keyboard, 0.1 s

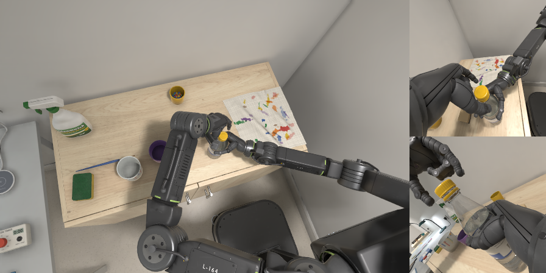R 118 837 249, -92 12 -37, -37 0 93, 43, tips 13 14 104, 17 77 107, 3 64 106, -11 72 102, -24 77 91. L 135 738 257, 29 93 -22, -61 0 -79, 36, tips 13 -6 105, 12 -73 105, 5 -37 62, -8 -34 55, -18 -33 50. Camera 956, 10 94 32, 99 -10 0

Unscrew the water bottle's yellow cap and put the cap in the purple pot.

R> x15 ring 0 -2 0 L> w1 i1 e4
